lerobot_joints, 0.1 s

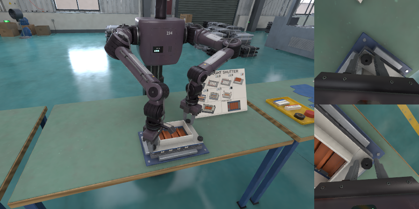R joints 93 14 -127 55 -61 22 -93, 616 -175 875, 0 0 -100, 75 -66 0, 38. L joints 86 22 -106 90 -73 -4 100, 470 69 873, -1 0 -100, 85 53 -1, 38. Torso joints 771. Base. Camera 1129 -311 1449, -81 23 -54, 26 97 3
{"right_j1.pos": 93.3, "right_j2.pos": 14.4, "right_j3.pos": -126.6, "right_j4.pos": 55.1, "right_j5.pos": -60.9, "right_j6.pos": 22.4, "right_j7.pos": -93.3, "right_grip.pos": 34, "left_j1.pos": 85.9, "left_j2.pos": 21.6, "left_j3.pos": -105.9, "left_j4.pos": 89.7, "left_j5.pos": -72.6, "left_j6.pos": -3.5, "left_j7.pos": 99.8, "left_grip.pos": 34, "t1.pos": 770.7, "forward.pos": 0.0, "left.pos": 0.0, "turn_left.pos": 0.0}

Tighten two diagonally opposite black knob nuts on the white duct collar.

{"right_j1.pos": 93.7, "right_j2.pos": 14.5, "right_j3.pos": -126.5, "right_j4.pos": 55.4, "right_j5.pos": -61.1, "right_j6.pos": 22.4, "right_j7.pos": -93.2, "right_grip.pos": 34, "left_j1.pos": 86.2, "left_j2.pos": 21.8, "left_j3.pos": -105.6, "left_j4.pos": 90.0, "left_j5.pos": -72.8, "left_j6.pos": -3.3, "left_j7.pos": 126.9, "left_grip.pos": 34, "t1.pos": 768.8, "forward.pos": 0.0, "left.pos": 0.1, "turn_left.pos": 0.0}
